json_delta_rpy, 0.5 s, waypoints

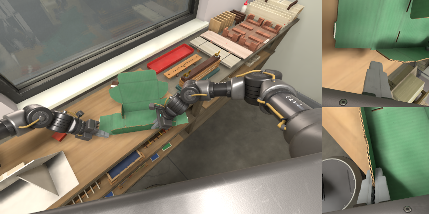R 469 -41 46, 2 54 -84, 100 -3 1, 3. L 458 195 56, -5 -62 -78, -1 -78 63, 0. Base. Head -11 56. Camera 118 -13 737, 55 -10 -83, -18 -98 0

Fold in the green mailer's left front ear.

{"right": {"position": {"x": -1.3, "y": 2.9, "z": -8.2}, "rotation": {"roll": 0.7, "pitch": 0.7, "yaw": 0.1}, "grip": 0.00}, "left": {"position": {"x": 39.5, "y": -44.8, "z": -4.9}, "rotation": {"roll": 0.1, "pitch": 0.7, "yaw": 0.0}}, "base": {"forward": -0.1, "left": 0.0, "turn_left": 0.0}}
